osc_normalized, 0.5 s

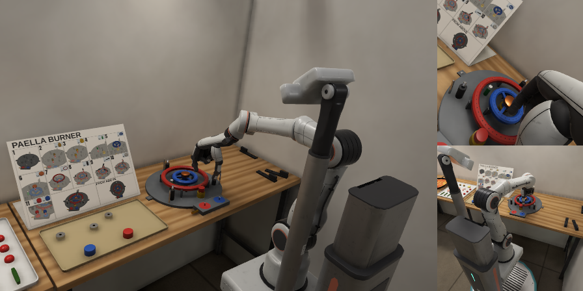R 515 61 116, 1 6 -100, 93 36 3, 48, tips 22 16 177, 21 109 178, 8 62 105, -14 57 94, -31 56 84. Base. Camera -480 796 760, 72 -57 -39, -58 -81 12

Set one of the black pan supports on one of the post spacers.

[-0.044, -0.705, 0.001, -0.018, 0.003, -0.116, 0.43, 0.000, 0.033, -0.001, 0.001, -0.005, 0.001, 0.003, -0.001, 0.001, 0.000, 0.003, 0.001, 0.000, 0.000, 0.000, 0.000, 0.000, 0.000]
